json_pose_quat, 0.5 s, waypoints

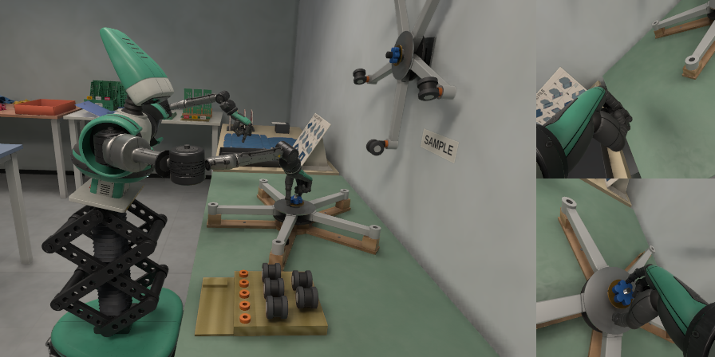R 663 -129 113, 0 0 -100, 61 79 0, 42, tips 15 10 124, 16 91 125, 6 44 74, -10 40 66, -21 40 59. L 482 399 205, 0 0 -100, -99 10 0, 0, tips 21 -44 80, 18 -48 125, 6 -44 74, -10 -40 66, -22 -39 60. Base. Camera 451 -1355 590, 9 95 -31, 100 -7 6
{"right": {"position": [0.663, -0.129, 0.113], "rotation": [0.001, -0.325, -0.946, 0.000], "gripper": 0.042, "thumb": [0.015, 0.010, 0.124], "index": [0.016, 0.091, 0.125], "middle": [0.006, 0.044, 0.074], "ring": [-0.010, 0.040, 0.066], "little": [-0.021, 0.040, 0.059]}, "left": {"position": [0.482, 0.399, 0.205], "rotation": [0.003, 0.671, -0.742, 0.001], "gripper": 0.000, "thumb": [0.021, -0.044, 0.080], "index": [0.018, -0.048, 0.125], "middle": [0.006, -0.044, 0.074], "ring": [-0.010, -0.040, 0.066], "little": [-0.022, -0.039, 0.060]}, "base": [0.000, 0.000, 0.000]}

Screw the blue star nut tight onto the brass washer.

{"right": {"position": [0.670, -0.118, 0.111], "rotation": [-0.001, -0.323, -0.946, 0.000], "gripper": 0.039, "index": [0.015, 0.084, 0.126]}, "left": {"position": [0.481, 0.398, 0.206], "thumb": [0.021, -0.045, 0.080], "middle": [0.007, -0.044, 0.074], "ring": [-0.010, -0.040, 0.067], "little": [-0.022, -0.038, 0.060]}}
